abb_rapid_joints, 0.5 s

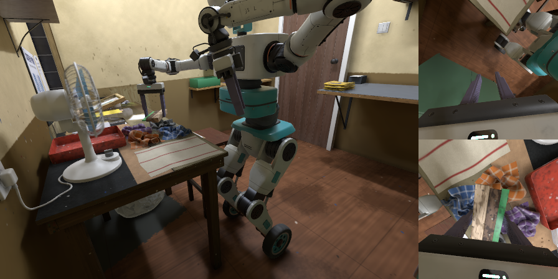R joints 78 63 -75 112 86 -97 -5, 418 -302 867, 0 -1 -100, 80 -60 1, 86. L joints 132 54 -119 119 124 -99 13, 306 265 980, -27 12 -95, -70 -71 11, 40. Torso joints 297. Base. Camera 714 744 1134, -47 -79 -38, -84 53 -6
T_ROB_R: MoveAbsJ [77.9,63.1,-74.6,112.4,86.3,-96.7,-4.9], vmax, fine, tool0;
T_ROB_R: g_MoveTo 85.6;
T_ROB_L: MoveAbsJ [132.0,53.5,-118.8,119.3,123.8,-98.7,13.2], vmax, fine, tool0;
T_ROB_L: g_MoveTo 40.4;
Set_torso [297.3];
Set_base [0.0,0.0,0.0];

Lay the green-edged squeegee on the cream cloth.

T_ROB_R: MoveAbsJ [78.7,47.8,-76.3,112.5,84.9,-97.7,-6.1], vmax, fine, tool0;
T_ROB_R: g_MoveTo 82.1;
T_ROB_L: MoveAbsJ [129.6,54.2,-116.7,125.0,119.6,-93.9,7.0], vmax, fine, tool0;
Set_torso [298.1];
Set_base [-0.2,0.0,0.0];
